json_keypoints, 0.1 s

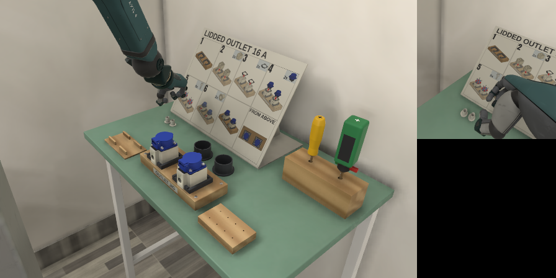R 526 -517 97, 36 5 -93, 26 -96 5, 12, tips 17 28 106, 17 66 108, 7 43 74. Base. Camera -430 -175 608, 76 -37 -54, -44 -90 1
{"arm": {"points": [482.8, -523.4, 209.1, 521.9, -501.8, 96.6, 530.2, -532.5, 98.1], "thumb": [17.0, 27.8, 106.2], "index": [17.4, 65.9, 107.6], "middle": [6.6, 43.2, 74.5]}, "base": [0.0, 0.0, 0.000]}

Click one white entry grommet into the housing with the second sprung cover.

{"arm": {"points": [489.9, -534.7, 170.6, 545.1, -512.7, 65.1, 549.3, -544.4, 65.6], "thumb": [17.0, 27.6, 106.2], "index": [17.2, 65.9, 107.5], "middle": [6.5, 43.2, 74.6]}, "base": [0.1, 0.0, 0.001]}
